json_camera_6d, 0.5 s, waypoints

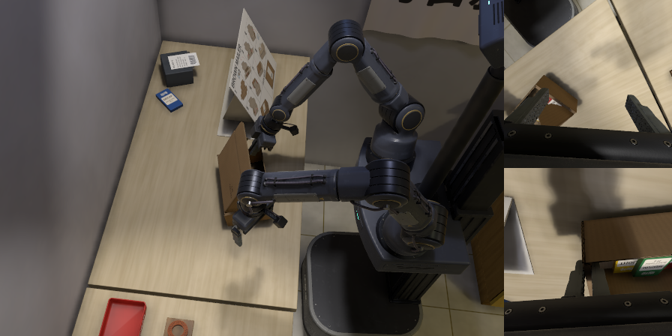R 4 -61 1759, -41 57 71, 13 81 -57, 9. L 4 162 1399, 1 52 86, -68 63 -37, 110. Base. Camera 1485, 6 -58 -81
{"right": {"position": [0.004, -0.061, 1.759], "rotation": [0.905, 0.141, 0.403, 0.129, 0.810, -0.572], "gripper": 0.009}, "left": {"position": [0.004, 0.162, 1.399], "rotation": [0.734, 0.577, -0.358, -0.679, 0.633, -0.372], "gripper": 0.110}, "base": [0.000, 0.000, 0.000]}

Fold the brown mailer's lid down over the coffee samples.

{"right": {"position": [0.022, -0.052, 1.782], "rotation": [0.803, 0.248, 0.542, 0.134, 0.810, -0.571], "gripper": 0.007}, "left": {"position": [0.004, 0.162, 1.400], "rotation": [0.734, 0.577, -0.358, -0.679, 0.633, -0.372], "gripper": 0.110}, "base": [0.000, 0.000, 0.000]}
